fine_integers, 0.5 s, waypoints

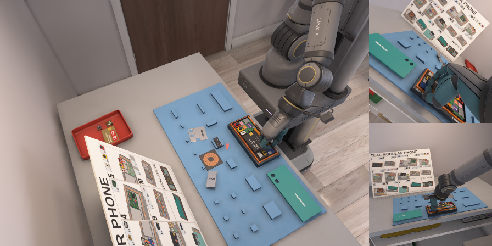R 330 272 852, 0 14 -99, 100 -2 0, 0, tips 15 31 90, 16 46 92, 6 38 52. Base. Camera 684 509 1490, -23 -54 -81, -89 45 -4
33049,27230,85156,-21689,-21291,-1513,0,1474,3088,9042,1557,4570,9194,551,3770,5241,0,0,0

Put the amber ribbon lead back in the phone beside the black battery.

33063,27271,84923,-21806,-21388,-1308,0,1552,3664,8767,1652,4099,8903,550,3772,5233,11,-14,1
